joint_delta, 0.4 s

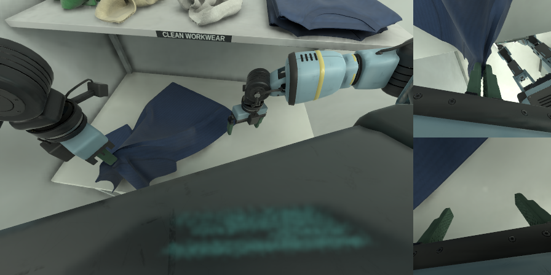R joints 108 53 -115 112 -97 69 -120, 421 -269 907, 0 0 -100, 0 -100 0, 110. L joints 108 43 -81 131 99 -97 38, 330 155 1078, 0 0 -100, -77 -64 0, 6. Torso joints 486. Base. Head -17 57. Camera 121 -21 1395, 52 -16 -84, -30 -96 0

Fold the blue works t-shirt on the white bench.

L503509505498507495482499 B500500500 E501500
